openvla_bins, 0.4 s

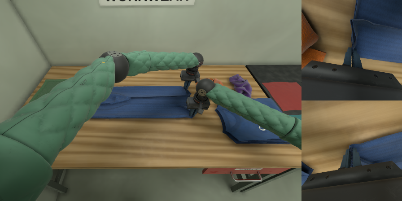R 239 78 848, -9 66 75, -100 -5 -7, 8. L 237 -90 996, -8 66 75, -100 -6 -6, 4. Base. Head 0 48. Camera 1503, 0 -66 -75

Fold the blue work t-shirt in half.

123 116 115 127 130 126 16 123 117 116 128 131 126 0 128 128 128 128 128
